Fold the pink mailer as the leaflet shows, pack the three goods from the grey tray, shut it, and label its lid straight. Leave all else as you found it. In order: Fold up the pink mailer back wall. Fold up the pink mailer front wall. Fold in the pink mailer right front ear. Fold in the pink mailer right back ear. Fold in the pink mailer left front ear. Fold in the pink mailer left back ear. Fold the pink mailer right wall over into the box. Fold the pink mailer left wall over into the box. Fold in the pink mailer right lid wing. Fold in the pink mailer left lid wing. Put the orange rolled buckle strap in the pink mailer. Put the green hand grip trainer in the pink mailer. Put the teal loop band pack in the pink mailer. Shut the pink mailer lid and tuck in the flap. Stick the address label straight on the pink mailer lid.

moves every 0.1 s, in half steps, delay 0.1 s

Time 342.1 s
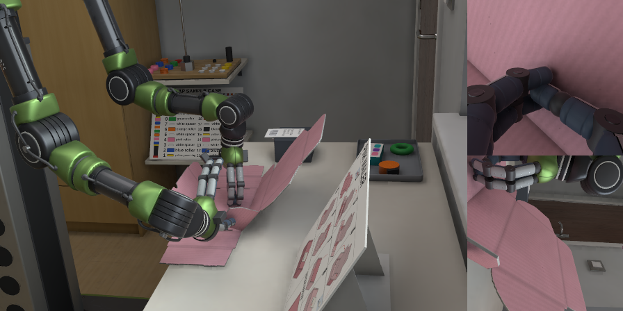C521 R480639549534497594486401502126t500424645i512574647m488574647e390599543 L485666592497587450479548585000t500497640i512497645m488494645e418598650

R517504567509504517500 Lt500506503i500498501m500502501
R520516565506502510500t500502501 Lt500506503
R524524558 Lm500502501
R530532548502500501500 Li500499500m500502501
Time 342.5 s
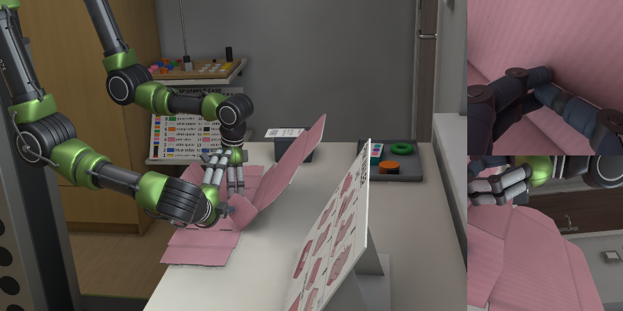C521 R484639562538496592499400496126t500425646i512574647m488574647e389600547 L485666592497587450478548585000t500500642i512496646m488493645e418598650

R532534537
R530534524 Lt500504501
R524528514 Lt500499500i500502499m500506500
R512516507500500500500t500499499 Lt500491495i500509495m500512496
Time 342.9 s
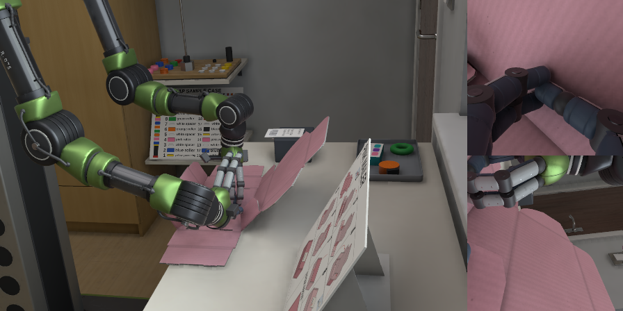C521 R488645567538495592499400495126t500426646i512574647m488574647e393599547 L485666592497587450478548585000t500501642i512496646m488493645e418598650

R500502500 Lt500485491i500515492m500518493
R479484492t500495498
R464470479t500495498 Lt500487493
R454462460
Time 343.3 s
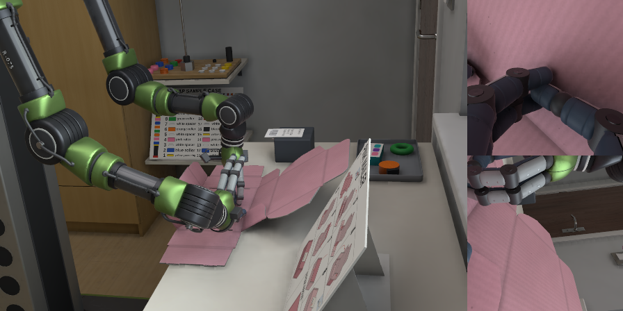C521 R488645567538496592499400495126t500426646i512574647m488574647e392599547 L485666592497587450478548585000t500497640i512497645m488494644e418598650

R454464443499500497500t500498499 Li500514493
R461474427494498490500t500499500 Lt500491495i500511495m500515495
R470484420493496484500t500501500 L492514502t500497498i500506497m500510497
R476488429495496485500 L492498502t500503502i500501500m500505500
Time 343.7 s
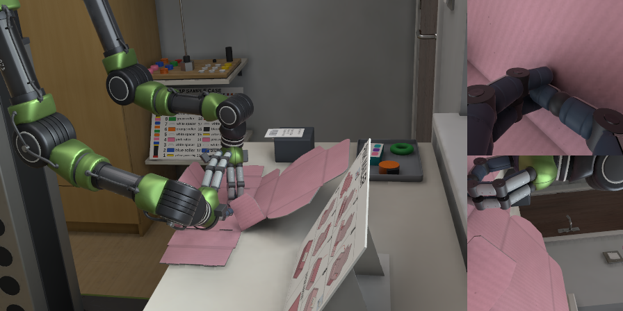C521 R481640559538496592497400497126t500423645i512574647m488574647e387600547 L485666592497587450479548585000t500497640i512497645m488494645e418598650

R475486439 L492478502t500507503i500498501m500502501
R466474443 L494448503502500504500
R460464442 L497426501m500501500
R468470459 L496442502t500504501
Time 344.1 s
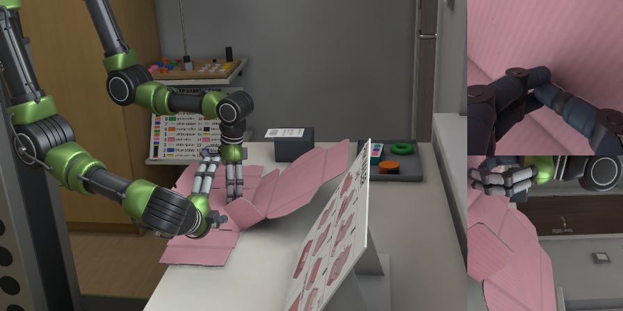C521 R476636545536496593491400499126t500425645i512574647m488574647e387600544 L484661592496587451478547586000t500501642i512496646m488494646e417598650

R483484481 L497470501i500498500
hold
hold
Lt500504502i500498501
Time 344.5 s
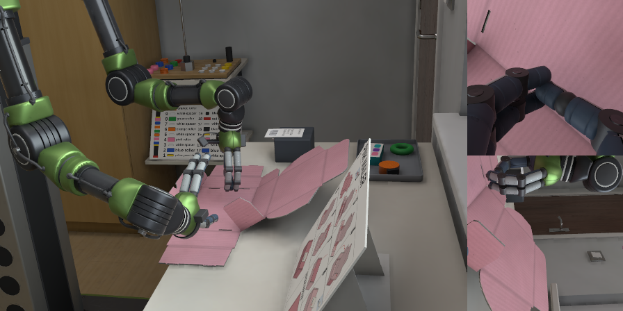C521 R472633541536496593491400499126t500425645i512574647m488574647e386600543 L484656592496587451477546586000t500501641i512496646m488495646e417598650

Li500498501
hold
L496500502t500503501
R498498503 L498500503
